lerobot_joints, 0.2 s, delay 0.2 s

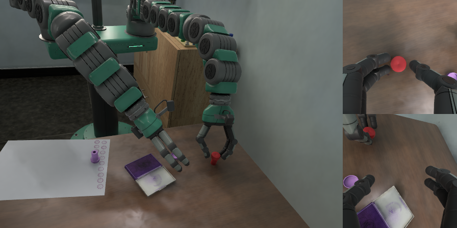R joints 39 27 -26 5 45 12 4, 955 -92 81, 61 46 -64, 79 -41 46, 85, tips 0 -52 146, 12 51 147, -12 51 147. L joints -18 30 7 -2 9 24 69, 960 45 41, 40 -18 -90, -41 -91 0, 31, tips 0 24 145, 12 -24 146, -12 -23 147. Camera 1297 -373 519, -67 48 -57, 51 85 12
{"right_j1.pos": 39.0, "right_j2.pos": 26.7, "right_j3.pos": -25.6, "right_j4.pos": 4.9, "right_j5.pos": 44.5, "right_j6.pos": 11.9, "right_j7.pos": 4.1, "right_grip.pos": 68, "right_thumb_x.pos": 0.0, "right_thumb_y.pos": -52.0, "right_thumb_z.pos": 145.6, "right_index_x.pos": 11.5, "right_index_y.pos": 50.6, "right_index_z.pos": 146.6, "right_middle_x.pos": -11.5, "right_middle_y.pos": 50.6, "right_middle_z.pos": 146.8, "left_j1.pos": -18.1, "left_j2.pos": 30.4, "left_j3.pos": 6.9, "left_j4.pos": -2.0, "left_j5.pos": 9.2, "left_j6.pos": 24.1, "left_j7.pos": 69.2, "left_grip.pos": 25, "left_thumb_x.pos": 0.0, "left_thumb_y.pos": 24.4, "left_thumb_z.pos": 145.3, "left_index_x.pos": 11.5, "left_index_y.pos": -23.8, "left_index_z.pos": 146.4, "left_middle_x.pos": -11.5, "left_middle_y.pos": -23.4, "left_middle_z.pos": 146.7}

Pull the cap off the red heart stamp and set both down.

{"right_j1.pos": 41.3, "right_j2.pos": 32.1, "right_j3.pos": -25.4, "right_j4.pos": 1.1, "right_j5.pos": 54.0, "right_j6.pos": 15.3, "right_j7.pos": -15.9, "right_grip.pos": 68, "right_thumb_x.pos": 0.0, "right_thumb_y.pos": -52.2, "right_thumb_z.pos": 145.6, "right_index_x.pos": 11.5, "right_index_y.pos": 51.2, "right_index_z.pos": 146.5, "right_middle_x.pos": -11.5, "right_middle_y.pos": 51.0, "right_middle_z.pos": 146.7, "left_j1.pos": -18.1, "left_j2.pos": 30.4, "left_j3.pos": 6.9, "left_j4.pos": -2.0, "left_j5.pos": 9.2, "left_j6.pos": 24.1, "left_j7.pos": 69.1, "left_grip.pos": 14, "left_thumb_x.pos": 0.0, "left_thumb_y.pos": 17.5, "left_thumb_z.pos": 145.3, "left_index_x.pos": 11.5, "left_index_y.pos": -16.0, "left_index_z.pos": 146.4, "left_middle_x.pos": -11.5, "left_middle_y.pos": -15.6, "left_middle_z.pos": 146.7}
